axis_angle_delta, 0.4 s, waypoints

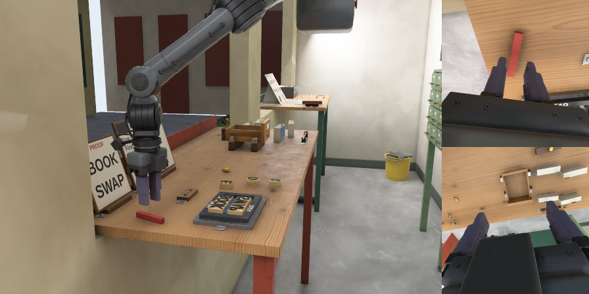R 446 -294 550, 0 0 -100, 0 -100 0, 94. L 378 628 59, 0 -1 -100, -30 -95 1, 30. Base. Camera -73 1505 395, 28 -94 -21, -96 -29 -1

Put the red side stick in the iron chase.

left position: 0.0 0.2 -1.6; rotation: 0.85 -0.23 -0.47 0.3
base: 0.0 0.0 0.0
